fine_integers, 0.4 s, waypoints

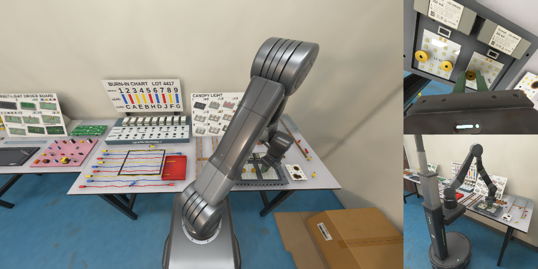R 293 -342 59, 0 1 -100, 48 -88 0, 22. Base. Head 0 45. Camera -88 -2 709, 71 0 -71, 0 -100 0
29312,-34206,5874,-30388,-7762,-40,2225,0,0,0,-12,7840

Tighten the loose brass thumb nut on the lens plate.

29254,-34216,5802,-30751,6195,-59,1335,2,3,4,-16,7840
